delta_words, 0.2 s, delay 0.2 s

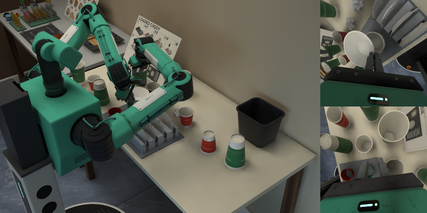R -164 1021 1699, -28 92 29, 82 7 56, 29. L -173 1000 1433, 16 91 37, -37 40 -83, 4. Camera 1191, -3 59 81, 100 5 0

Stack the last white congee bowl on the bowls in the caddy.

R left 26 up 21 away 78 tipaway 9 ccw 5 tipright 6 L left 6 down 50 away 10 tipaway 1 ccw 4 tipright 1 close 3
